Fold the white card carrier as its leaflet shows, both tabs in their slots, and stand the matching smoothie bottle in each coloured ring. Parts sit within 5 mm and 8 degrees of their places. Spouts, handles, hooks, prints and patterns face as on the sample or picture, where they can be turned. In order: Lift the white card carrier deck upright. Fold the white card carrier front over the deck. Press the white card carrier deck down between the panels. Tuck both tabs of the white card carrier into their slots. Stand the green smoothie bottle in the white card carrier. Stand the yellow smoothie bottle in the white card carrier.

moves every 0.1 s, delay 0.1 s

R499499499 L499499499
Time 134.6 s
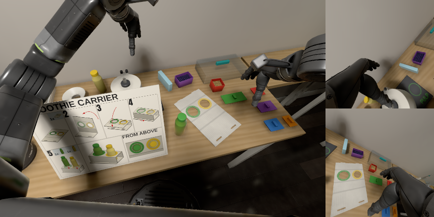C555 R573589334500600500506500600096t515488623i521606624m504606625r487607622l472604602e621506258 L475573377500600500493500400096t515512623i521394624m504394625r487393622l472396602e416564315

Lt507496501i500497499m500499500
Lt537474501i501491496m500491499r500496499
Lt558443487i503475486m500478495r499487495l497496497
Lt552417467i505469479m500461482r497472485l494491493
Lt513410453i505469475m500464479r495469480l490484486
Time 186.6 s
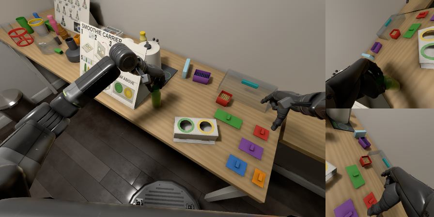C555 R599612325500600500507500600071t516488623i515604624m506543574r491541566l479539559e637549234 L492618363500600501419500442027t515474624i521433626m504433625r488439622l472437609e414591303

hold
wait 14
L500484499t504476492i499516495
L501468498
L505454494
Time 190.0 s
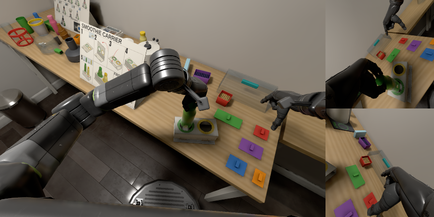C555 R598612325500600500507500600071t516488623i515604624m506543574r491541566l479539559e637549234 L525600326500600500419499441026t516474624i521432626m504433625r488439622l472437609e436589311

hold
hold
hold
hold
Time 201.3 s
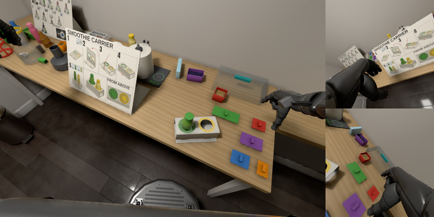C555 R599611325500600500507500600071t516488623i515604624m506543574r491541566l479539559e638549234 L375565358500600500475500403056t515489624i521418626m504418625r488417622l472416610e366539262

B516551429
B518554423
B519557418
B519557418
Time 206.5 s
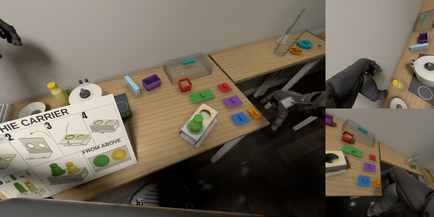C555 R599611325500600500507500600071t516488623i515604624m506543574r491541566l479539559e638549234 L376566358500600500475500403056t515489624i521418626m504418625r488417622l472416610e366539261

L498552516500496500500
L498553516500496500500
L499553514500496500500
L499553512501496500500
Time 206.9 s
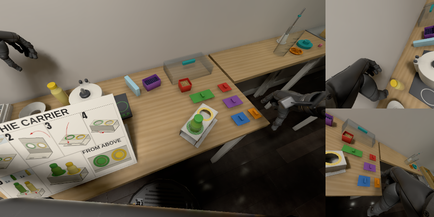C555 R599611325500600500507500600071t516488623i515604624m506543574r491541566l479539559e638549234 L375585364500600499480500402056t515489624i521418626m504418625r488417622l472416610e366541264

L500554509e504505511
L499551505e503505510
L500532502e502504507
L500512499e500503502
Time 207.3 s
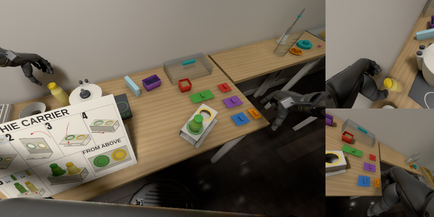C555 R599612325500600500507500600071t516488623i515604624m506543574r491541566l479539559e638549234 L374610368500600500483500401056t515489624i521418626m504418625r488417622l472416610e368545269

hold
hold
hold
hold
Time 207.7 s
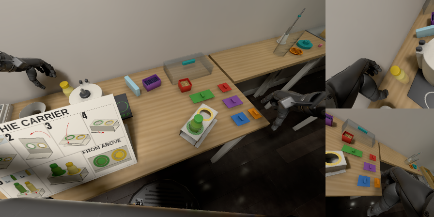C555 R599612325500600500507500600071t516488623i515604624m506543574r491541566l479539559e638549234 L374611368500600500483500401056t515489624i521418626m504418625r488417622l472416610e368545269

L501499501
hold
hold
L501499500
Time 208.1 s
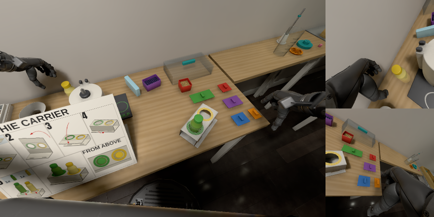C555 R599612325500600500507500600071t516488623i515604624m506543574r491541566l479539559e638549234 L375610368500600500483500401056t515489624i521418626m504418625r488417622l472416610e368545269

hold
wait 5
R513490496 L515499501500498500500
R526482491 L529500503499497501500
R536483487 L538499503499497501500
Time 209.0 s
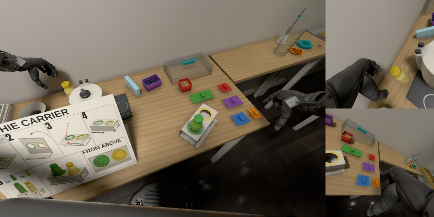C555 R604608323500600500507500600071t516488623i515604624m506543574r491541566l479539559e638550229 L380611368500600500485500401056t515489624i521418626m504418625r488417622l472416610e369544269

R537490487 L535499503500497500500
R524496492 L522499502
L508500501500499500500
R500499501
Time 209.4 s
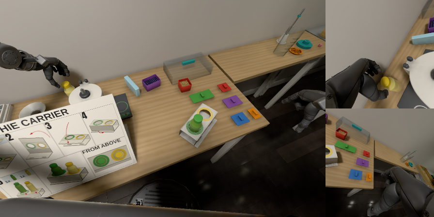C555 R613606320500600500507500600071t516488623i515604624m506543574r491541566l479539559e637552221 L389610369500600500488500401056t515489624i521418626m504418625r488417622l472416610e369543272

R499499501
hold
hold
R501500500
R501501501
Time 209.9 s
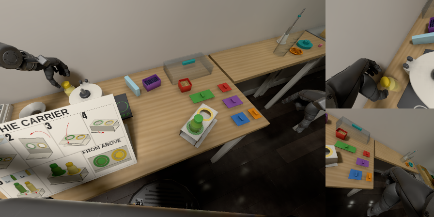C555 R613605320500600500507500600071t516488623i515604624m506543574r491541566l479539559e637552221 L390611369500600500488500401056t515489624i521418626m504418625r488417622l472416610e369543272

hold
hold
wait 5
L500500500t500498500m500501500r500501500l500499500
L501506501t500493500i500506500m500506500r500506500l500505500
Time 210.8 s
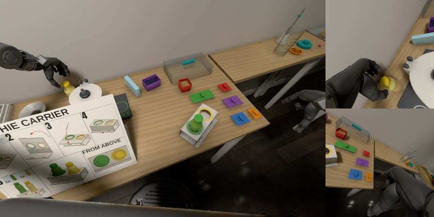C555 R614606320500600500507500600071t516488623i515604624m506543574r491541566l479539559e637552221 L390611369500600500488500401056t515489624i521418626m504418625r488417622l472416610e369543272

L501513501t500487500i500511500m500512500r500512500l500511500
L500518501t500488500i500512500m500512500r500512500
L500517501t500489500i500513500m500512500r500512500l500510499
L500511501t500491500i500506500m500505500r500505500l500510500
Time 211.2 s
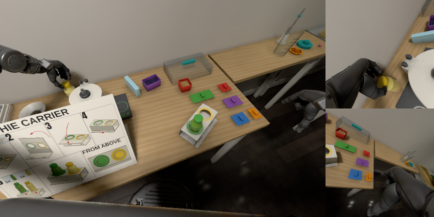C555 R614606320500600500507500600071t516488623i515604624m506543574r491541566l479539559e637552221 L390615369499600500488500401036t515479624i521427626m504428625r488427622l472425610e370544273

Lt500503500i500506500m500505500r500505500l500505500
Lt501495499i499503499m500501499r500505500l501506500
Lt501485496i499508498m500504499
Lt502474492i499510496m500504498
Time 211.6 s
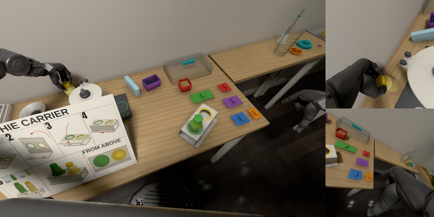C555 R614606320500600500507500600071t516488623i515604624m506543574r491541566l479539559e637552221 L390618370499600500488500401030t515478625i521434626m504433626r488435622l472433609e370545274

Lt502477493i500510497l500501500
Lt502477493i500512497m501506498
Lt501486496i500510497m501506498
Lt501485496i499511497
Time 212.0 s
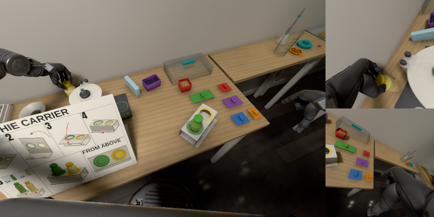C555 R614606320500600500507500600071t516488623i515604624m506543574r491541566l479539559e637552221 L390618370499600500488500401026t515473624i522432626m503432625r488438622l473436609e370545274

Lt501486496i499510497
Lt501485496
hold
hold
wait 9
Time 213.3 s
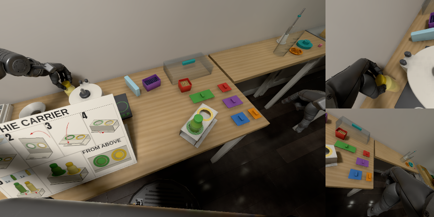C555 R614606320500600500507500600071t516488623i515604624m506543574r491541566l479539559e637552221 L390618370499600500488500401027t515474624i522433625m504432625r488438622l473436609e370545274

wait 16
L500497500
L500484500
L500468501
L500452501t501483495i499511497m500507497
R501499499 L500445499t501480494i499512496
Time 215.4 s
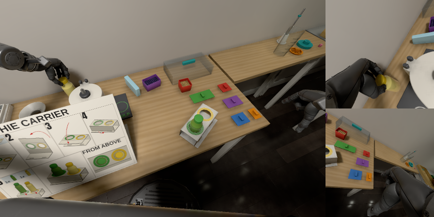C555 R614606320500600500507500600071t516488623i515604624m506543574r491541566l479539559e637552221 L390607369500600500489500401027t515474624i521433625m504432625r488438622l473436609e369543271

L501441500t501478493i499513496m500508497
L501441500
L501440500t501476493i499514496m501509497r500502500l500501500
L504441500e504483504
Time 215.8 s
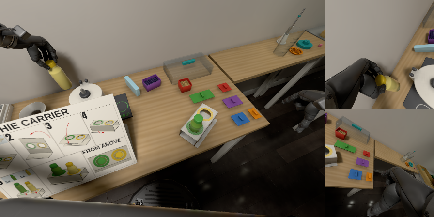C555 R614606320500600500507500600071t516488623i515604624m506543574r491541566l479539559e637552221 L390586369500600500488500401026t515474624i521433625m503432625r488438622l473436609e369540270

L516448497500501500500e504482503
L530455495500502500500
L544470492500502500500
L552486490499502500500
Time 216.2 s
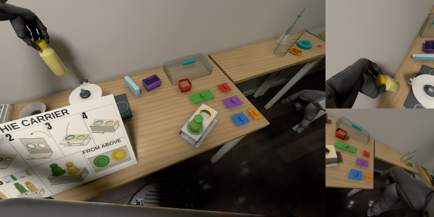C555 R614606320500600500507500600071t516488623i515604624m506543574r491541566l479539559e637552221 L401565368500600500487500401026t514474624i521433625m504432625r488440622l473437609e371533272

L556495489499503500500
L558498489500503500500e508489511
L557499489500503500500e510487513
L557499489500503499500e513485516
